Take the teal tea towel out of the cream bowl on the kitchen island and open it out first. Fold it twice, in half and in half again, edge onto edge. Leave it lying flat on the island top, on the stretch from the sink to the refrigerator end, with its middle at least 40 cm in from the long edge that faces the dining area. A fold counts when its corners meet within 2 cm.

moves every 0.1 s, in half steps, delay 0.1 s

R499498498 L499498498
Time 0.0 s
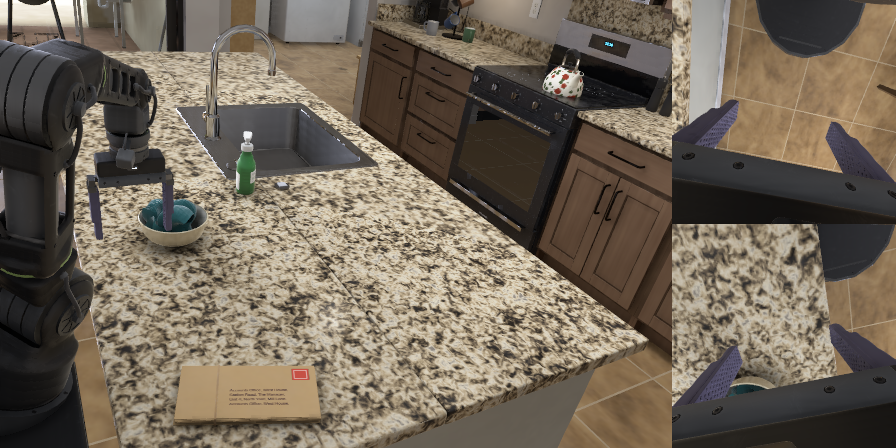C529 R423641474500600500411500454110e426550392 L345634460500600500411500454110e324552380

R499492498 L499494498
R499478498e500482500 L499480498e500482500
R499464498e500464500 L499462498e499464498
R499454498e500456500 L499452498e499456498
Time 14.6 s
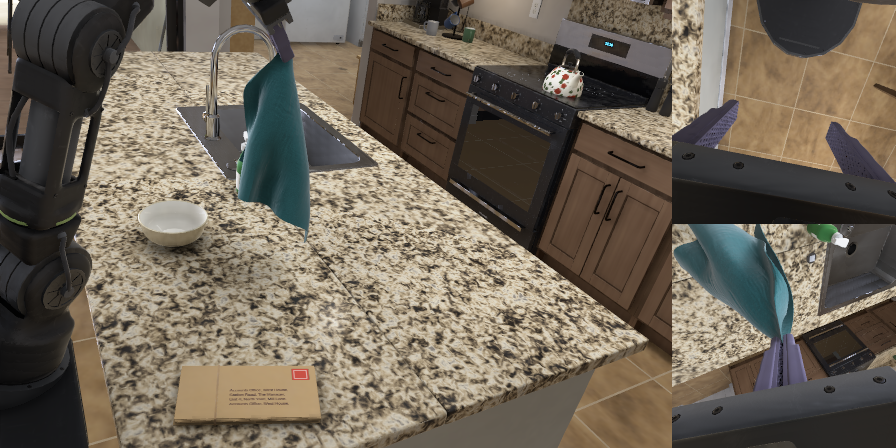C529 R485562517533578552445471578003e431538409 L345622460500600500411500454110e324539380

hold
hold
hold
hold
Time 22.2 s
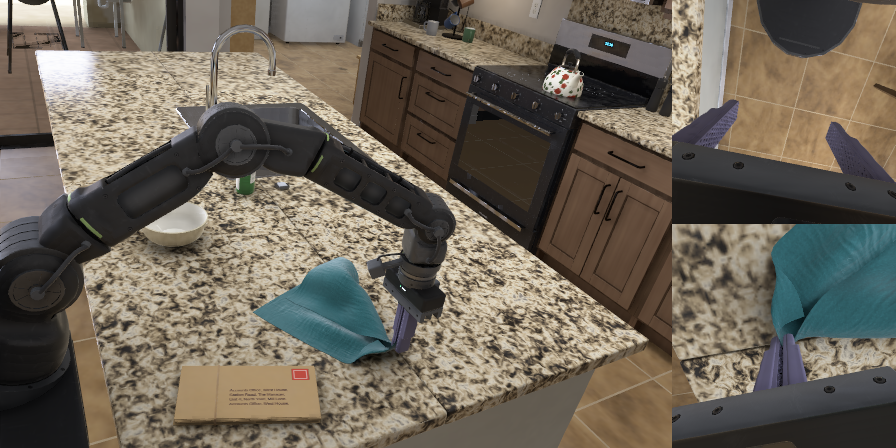C529 R551669444500600500450500587003e473571430 L345622460500600500411500454110e324540380

R498498501
R498496501500500500523
hold
hold
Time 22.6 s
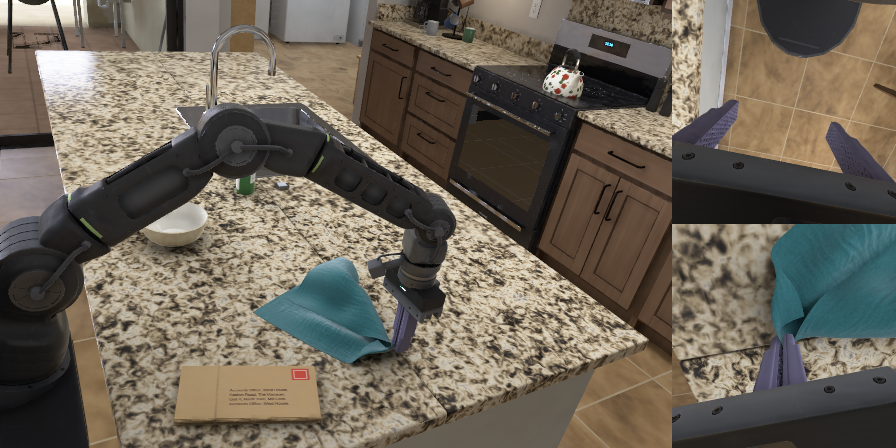C529 R551669444500600500450500587003e473571430 L345622460500600500411500454110e324540380

hold
hold
hold
hold
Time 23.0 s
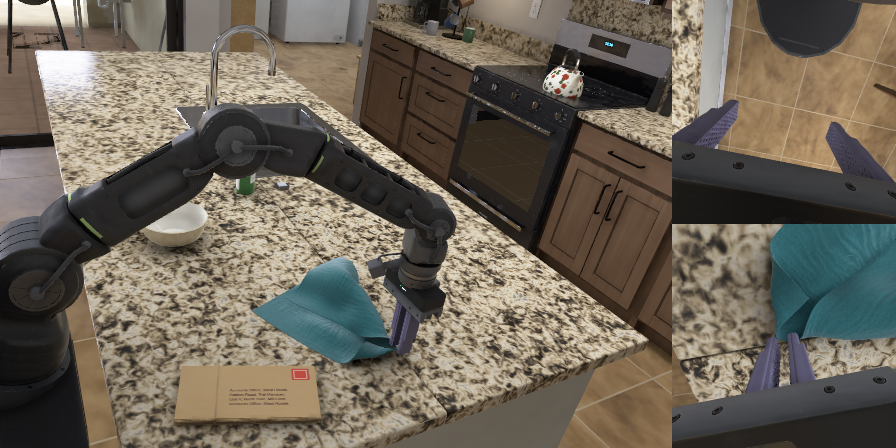C529 R551669444500600500450500587018e473571430 L345622460500600500411500454110e324540380

hold
hold
hold
hold
hold
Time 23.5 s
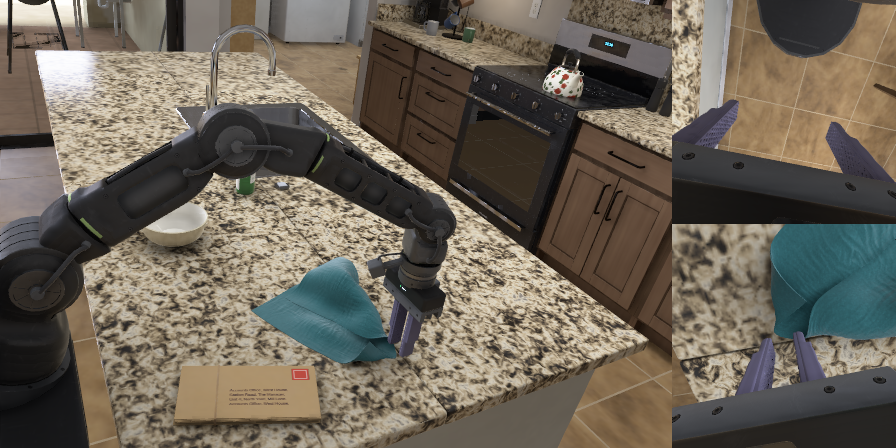C529 R551669444500600500450500587026e473571430 L345622460500600500411500454110e324540380

R497500499
hold
hold
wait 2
R499476498
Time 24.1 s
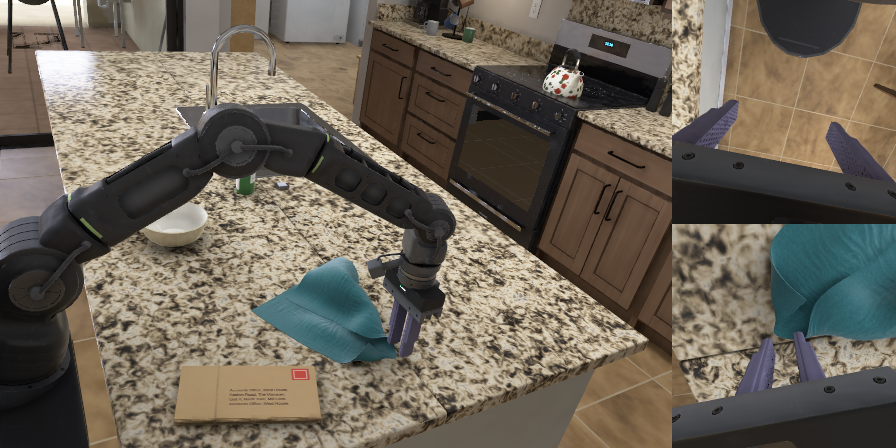C529 R551669444500600500450500587026e473571430 L345622460500600500411500454110e324540380

R499450496500500500483
R489426499
R477412506501502497500
R453420522
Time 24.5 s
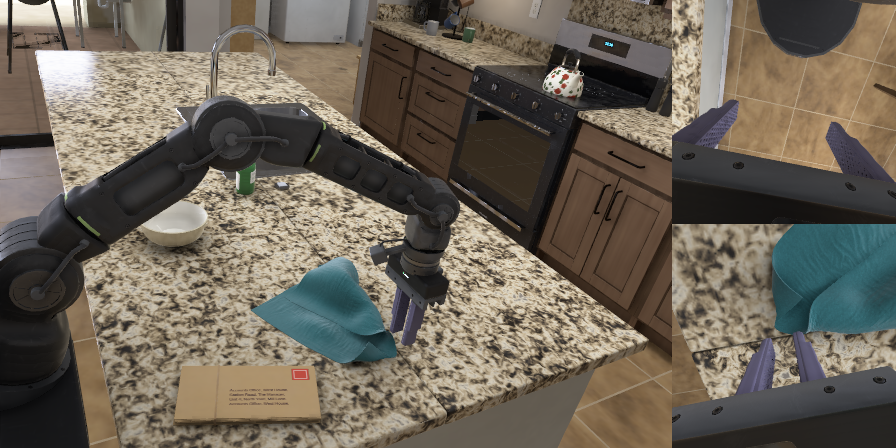C529 R551660444500600500450500587026e471568429 L345622460500600500411500454110e324540380

R432434535501502497500
R423442542503502497500
R423444542503504497500
R423446542501504497500
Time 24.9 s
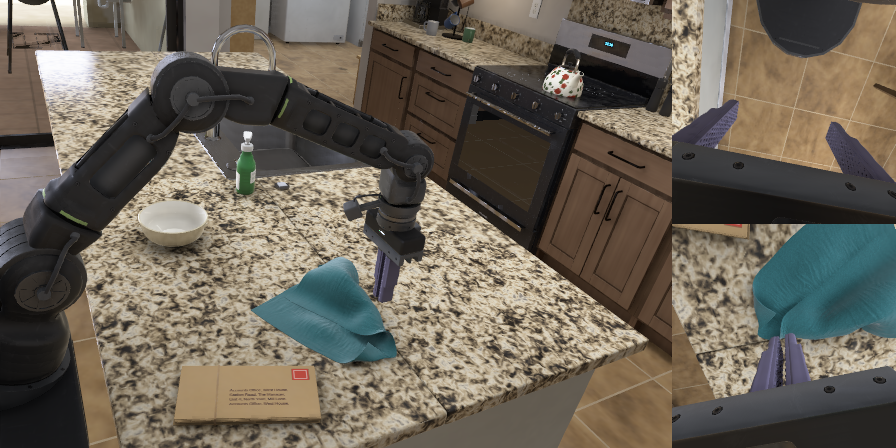C529 R538644452503600502452500588007e457554427 L345622460500600500411500454110e324540380

R425448542501502497500
R437456533501502497500
R455468523501502497500
R477484512
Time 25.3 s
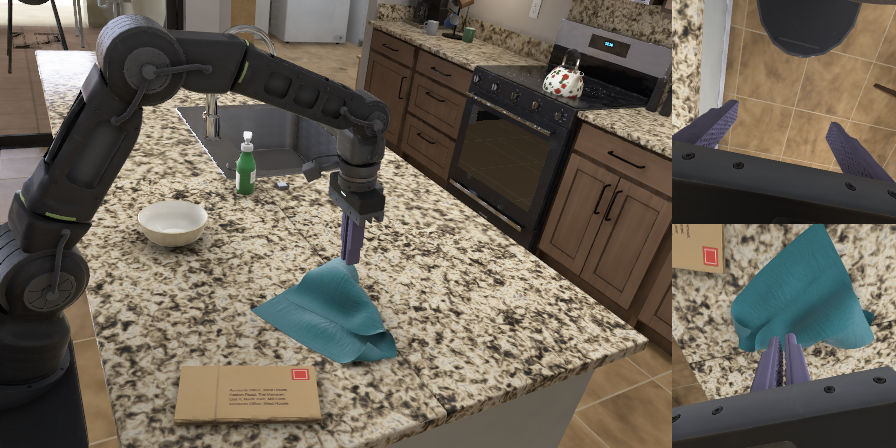C529 R522634460506600503454501589007e445545421 L345622460500600500411500454110e324540380

hold
hold
R499498496
R497500497501498502540
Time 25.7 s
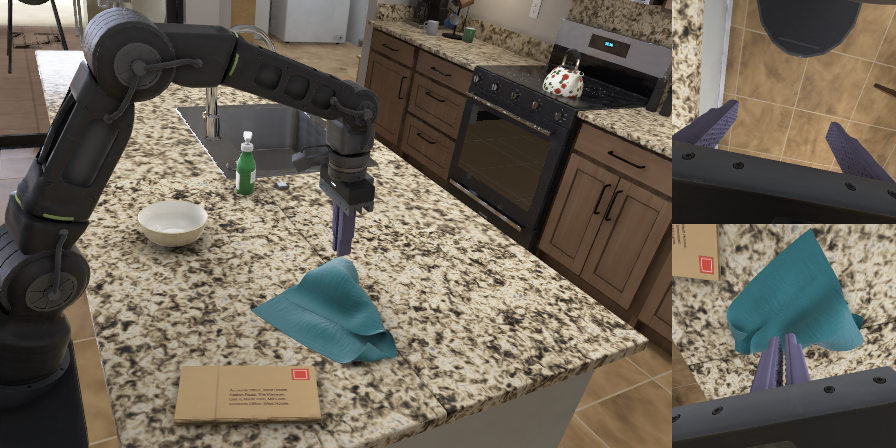C529 R520632462507600503454501589007e443544419 L345622460500600500411500454110e324540380

R491514499501492502540
R485534499499484503540
R475556500499474503540
R466572501497466503540
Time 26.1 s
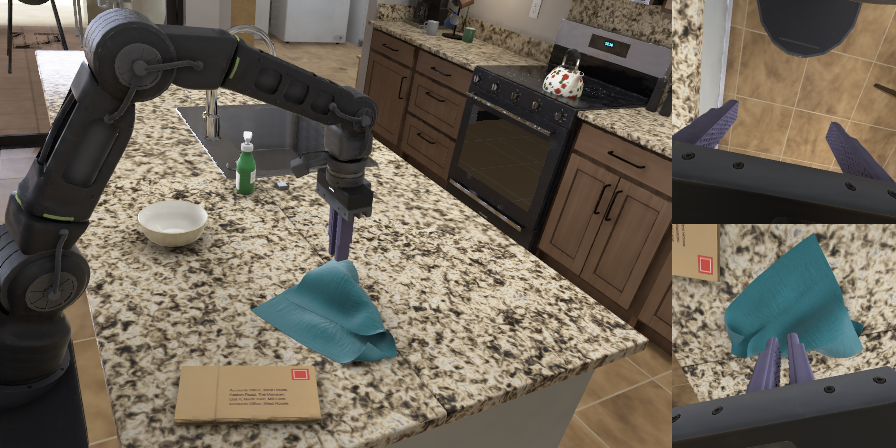C529 R518636462505600503449500586017e444544420 L345622460500600500411500454110e324540380

R465578501497464503540
R465578501497464503540
R466576501497464503540
R468576500497466505538
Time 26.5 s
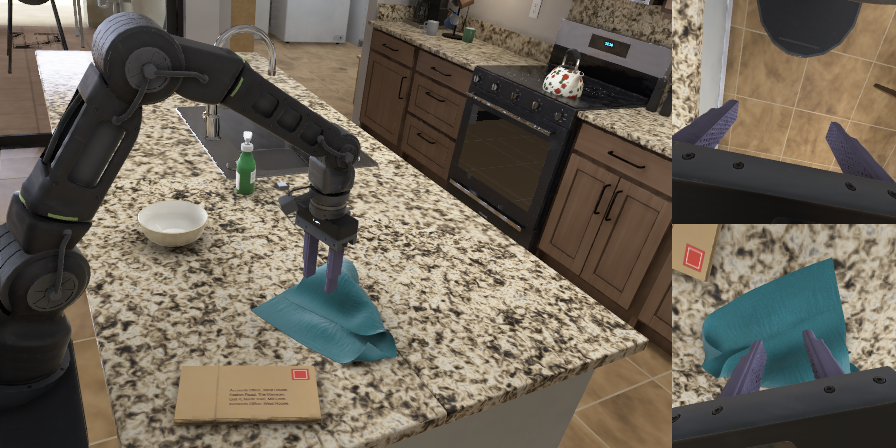C529 R511653463502600502428500569053e446546422 L345622460500600500411500454110e324540380

R478568499499476503500
R489558499
R496544499500498500500
R497534499
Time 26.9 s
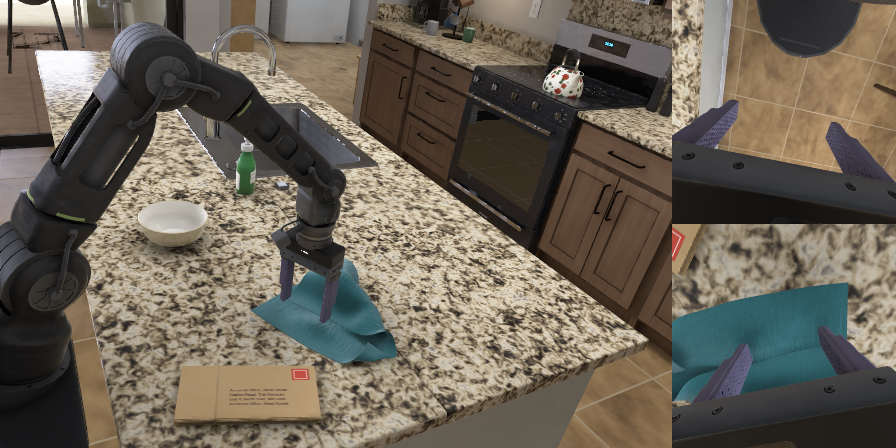C529 R506668463500600500417500555089e450549426 L345622460500600500411500454110e324540380

R499520498
R499510496
hold
hold
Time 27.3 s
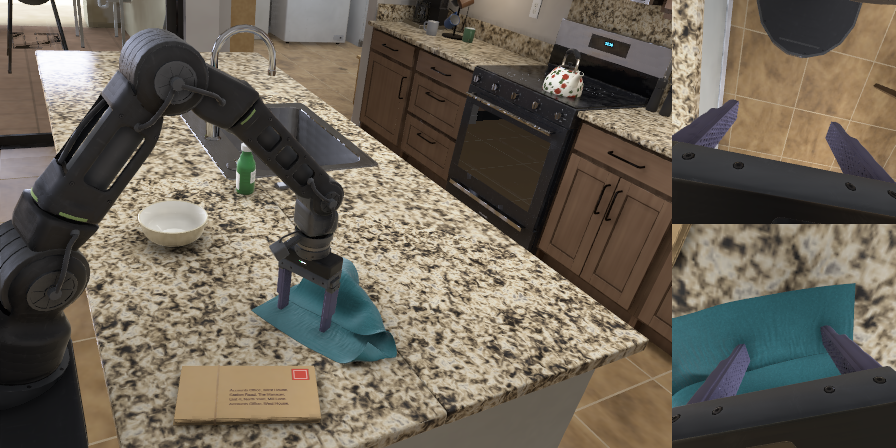C529 R506672463500600500417500555090e451550428 L345622460500600500411500454110e324539380

hold
R497510497
hold
hold
R497506497
R497502497
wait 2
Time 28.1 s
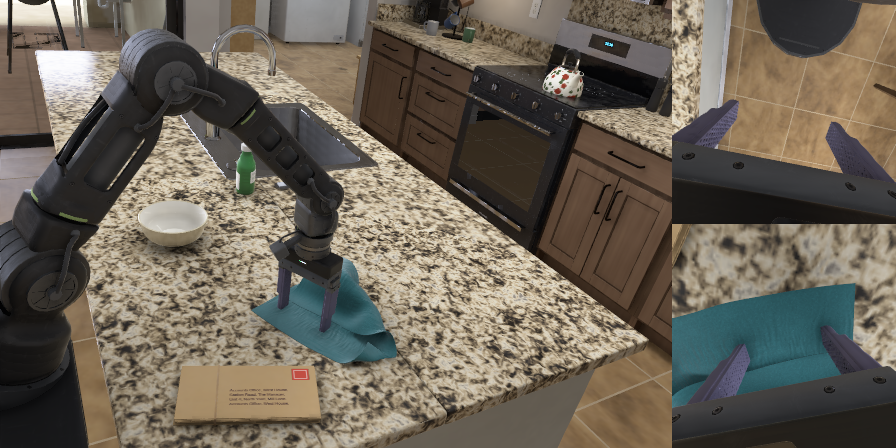C529 R506672463500600500417500555090e451550428 L345622460500600500411500454110e324540380

hold
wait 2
R490502501500508500500
R482502508500516500500
R470502516500526500500
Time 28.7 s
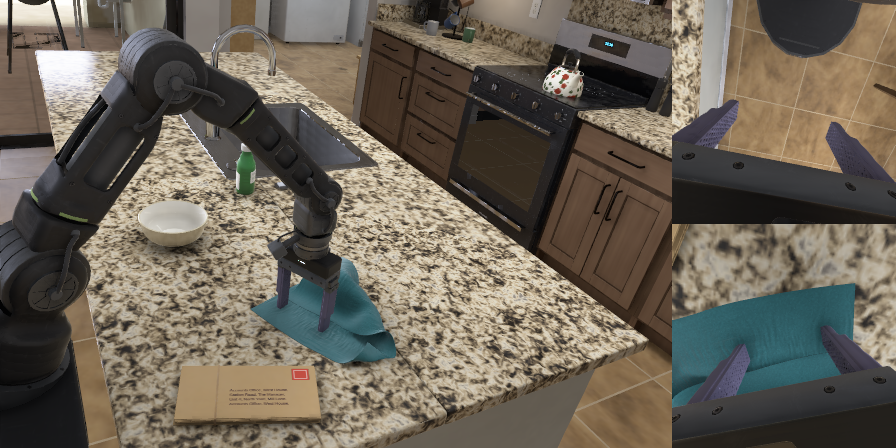C529 R505672464500600500419500558090e451550428 L345622460500600500411500454110e324540380

R463502521500534500500
R459502522500538500500
R460502524500538500500
R465502527498538501500
